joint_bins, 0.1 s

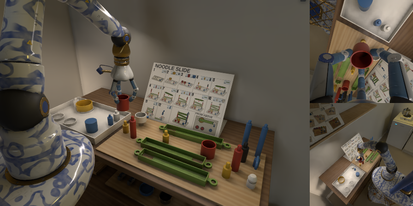R joints -34 23 -39 115 22 50 -13, 458 26 191, -2 5 -100, 100 -7 -2, 49, tips 0 -32 146, 28 16 146, -29 17 146. Torso joints 572. Base. Camera -151 -484 554, 78 45 -44, 50 -87 0

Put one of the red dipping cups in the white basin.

120 129 131 130 132 125 135 62 128 128 128 128 128 128 128 128 128 129 128 128 128
